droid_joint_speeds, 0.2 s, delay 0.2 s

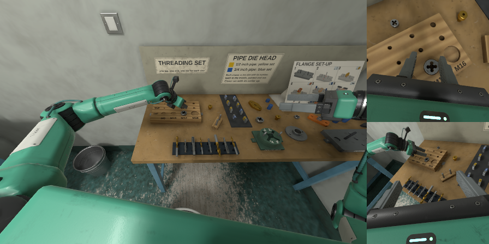R joints 30 40 14 128 -87 90 4, 492 -268 1171, 49 77 -41, 77 -60 -22, 110. L joints 72 40 -77 104 -125 61 37, 682 107 955, 55 -33 -77, -51 -86 1, 44. Torso joints 621. Base. Head 9 47. Camera 132 12 1411, 67 11 -73, 16 -99 0

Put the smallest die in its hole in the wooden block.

[0.00, 0.00, 0.01, 0.01, 0.00, 0.00, 0.01, 0.00, 0.12, -0.45, 0.01, -0.91, -0.24, 0.14, 0.37, 0.60, -0.001, 0.000, 0.000, 0.00, 0.00, 0.00]
